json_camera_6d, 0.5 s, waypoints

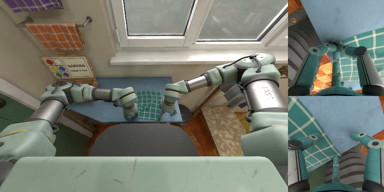R 138 117 650, 0 58 82, 35 77 -54, 80, tips 0 -48 147, 42 24 147, -41 24 146. L -80 136 646, 0 58 82, -26 -79 56, 1, tips 0 11 144, 7 -2 144, -7 -3 144. Base. Head 0 54. Camera 619, 0 -58 -82
{"right": {"position": [0.138, 0.117, 0.650], "rotation": [0.937, -0.284, 0.204, 0.349, 0.765, -0.541], "gripper": 0.080, "thumb": [0.000, -0.048, 0.147], "index": [0.042, 0.024, 0.147], "middle": [-0.041, 0.024, 0.146]}, "left": {"position": [-0.080, 0.136, 0.646], "rotation": [-0.965, 0.216, -0.151, -0.264, -0.788, 0.556], "gripper": 0.001, "thumb": [0.000, 0.011, 0.144], "index": [0.007, -0.002, 0.144], "middle": [-0.007, -0.003, 0.144]}, "base": [0.000, 0.000, 0.000], "head": [-0.002, 0.950]}

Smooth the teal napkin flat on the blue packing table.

{"right": {"position": [0.137, 0.119, 0.655], "rotation": [0.941, -0.276, 0.198, 0.339, 0.768, -0.543], "gripper": 0.080, "thumb": [0.000, -0.048, 0.147], "index": [0.042, 0.024, 0.147], "middle": [-0.041, 0.024, 0.146]}, "left": {"position": [-0.081, 0.136, 0.646], "rotation": [-0.965, 0.216, -0.151, -0.264, -0.788, 0.556], "gripper": 0.000, "thumb": [0.000, 0.000, 0.138], "index": [-0.009, 0.004, 0.134], "middle": [0.008, 0.005, 0.134]}, "base": [0.000, 0.000, 0.001], "head": [-0.001, 0.950]}
